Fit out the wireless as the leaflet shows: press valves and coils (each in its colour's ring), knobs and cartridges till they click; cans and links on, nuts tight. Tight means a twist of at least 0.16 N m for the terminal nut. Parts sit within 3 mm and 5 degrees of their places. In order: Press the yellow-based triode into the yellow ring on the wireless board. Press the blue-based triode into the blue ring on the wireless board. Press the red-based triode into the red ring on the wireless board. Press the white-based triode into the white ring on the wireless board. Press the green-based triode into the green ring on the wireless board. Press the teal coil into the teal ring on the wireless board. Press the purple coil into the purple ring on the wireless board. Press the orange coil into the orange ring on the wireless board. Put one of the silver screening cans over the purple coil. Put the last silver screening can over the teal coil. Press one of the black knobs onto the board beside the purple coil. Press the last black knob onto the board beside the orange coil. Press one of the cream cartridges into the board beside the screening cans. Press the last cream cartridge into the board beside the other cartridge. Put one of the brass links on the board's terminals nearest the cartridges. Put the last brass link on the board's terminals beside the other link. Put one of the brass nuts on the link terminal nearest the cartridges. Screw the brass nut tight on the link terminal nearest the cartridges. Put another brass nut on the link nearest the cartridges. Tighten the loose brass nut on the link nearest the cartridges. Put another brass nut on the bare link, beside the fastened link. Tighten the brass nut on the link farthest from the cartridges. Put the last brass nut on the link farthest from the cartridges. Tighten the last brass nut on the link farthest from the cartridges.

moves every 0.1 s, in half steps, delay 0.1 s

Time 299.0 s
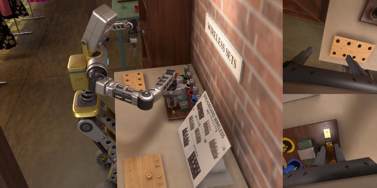C536 R522797619501600493409498459030e483740562 L464764747500600500509500400110e402727779

R494508506514428504500
R497504504507470501500
hold
hold
R500500500500502500484
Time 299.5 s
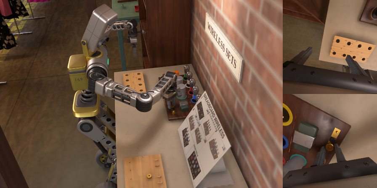C536 R522798620501600500427501431030e482740560 L464764747500600500509500400110e402727779

hold
hold
hold
hold
R500500500500518500500
R500500500500542500500
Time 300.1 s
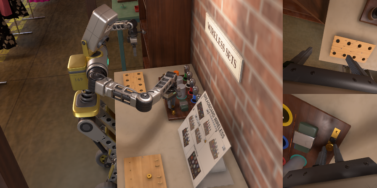C536 R522798620501600500420501439022e482740560 L464764747500600500509500400110e402727779

R503500501500554500500
R503500501500558500500
R503500501500558500500
R503500501500558500500
R502500499500558500500
